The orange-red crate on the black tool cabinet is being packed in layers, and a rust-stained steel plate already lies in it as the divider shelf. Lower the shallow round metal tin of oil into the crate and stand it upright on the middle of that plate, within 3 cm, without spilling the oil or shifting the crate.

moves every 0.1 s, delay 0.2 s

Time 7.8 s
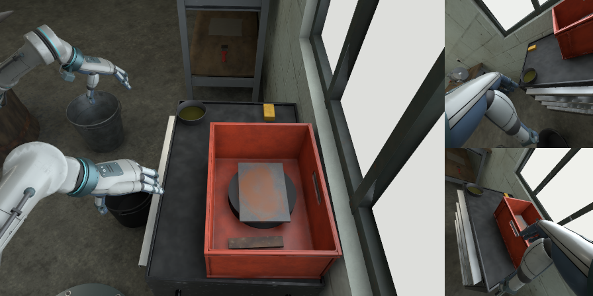C551 R451643335500600500581500558093t515490622i521603619m504605623r487605619l472601598e412592234 L415657431500600500419500441093t515510622i521397619m504395623r487394619l472398598e321656426

hold
Lt500502500i500498499m500499500
Lt500509498i500490495m500494497r500497499l500499500
Lt498518493i500480488m500485491r500494497l499494496
Lt500522487i500475482m500479485r500481488l499489492
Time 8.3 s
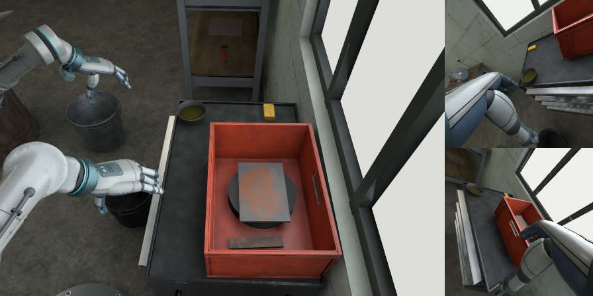C551 R451643335500600500581500558093t515490622i521603619m504605623r487605619l472601598e412592234 L415657431500600500419500441093t515511622i521396619m504395623r487394619l472398598e321656426

Lt502519485i500484485m500480484r500476482l498483485
Lt500511489i500492490m500489490r500484487l498485484
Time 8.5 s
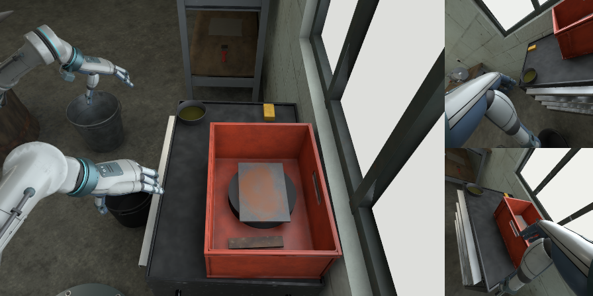C551 R451643335500600500581500558093t515490622i521603619m504605623r487605619l472601598e412592234 L415657431500600500419500441093t514522618i521382612m504385618r487390618l471395596e321656426

Lt500504494m500493493
Lm500497497r500496496
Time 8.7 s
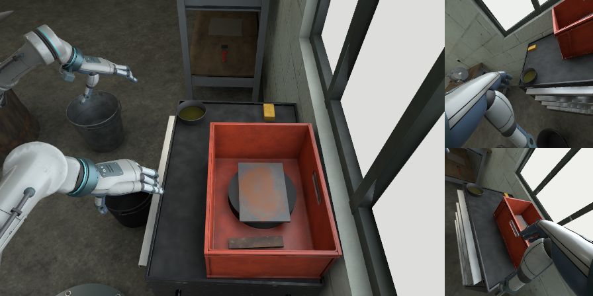C551 R451643335500600500581500558093t515490622i521603619m504605623r487605619l472601598e412592234 L415657431500600500419500441093t516535609i521371602m504372607r487373606l470385587e321656426

Li500502501m500500501r500499499
R500500499 L503501502499500499500t500495503i500505505m500505505r500503503l501502503
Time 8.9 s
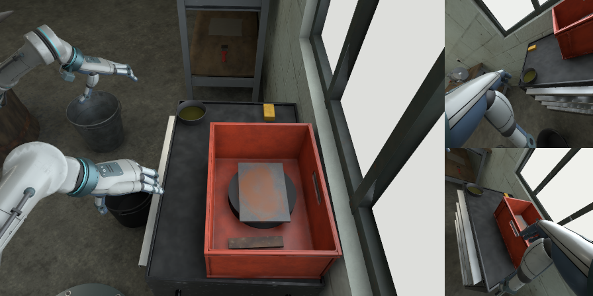C551 R451643335500600500581500558093t515490622i521603619m504605623r487605619l472601598e412592234 L415657431500600500419500441093t515537605i521370600m504369604r487371603l469378580e321656426

R499500496 L509503505498499498500r500505504
R499500493 L519507510496499497500t500495503i500504504m500504503e502488502
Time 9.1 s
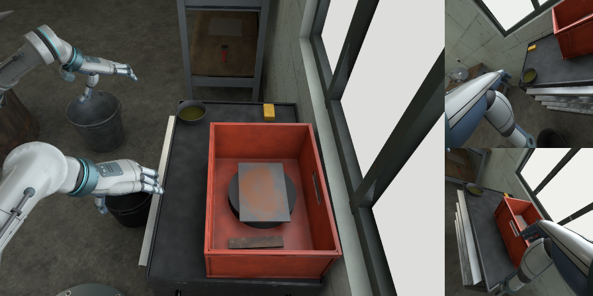C551 R451643335500600500581500558093t515490622i521603619m504605623r487605619l472601598e412592234 L415657431500600500419500441093t515537605i521371600m504369604r487369601l469378579e321656426

R498499489 L529511516493499495500t500494504i500503502m500504502e504484502
R498499486 L536514520492498493500t500499501i500501501m500501501
